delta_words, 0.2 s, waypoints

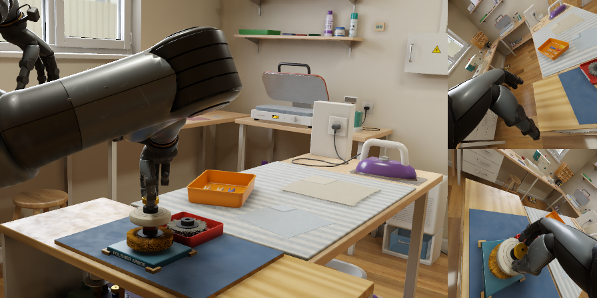R -142 313 1020, 0 100 -1, -19 1 98, 45, tips 17 16 124, 26 77 125, 6 78 124, -13 40 67. L -419 98 1145, 0 100 0, -30 0 -95, 96, tips 17 13 122, 29 -106 123, 6 -107 125, -18 -107 121. Camera 1291, 1 19 98, 100 -4 0

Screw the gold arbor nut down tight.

R up 1 away 1 ccw 17 close 1t500500500i500500500m500500500r500500500 L right 0
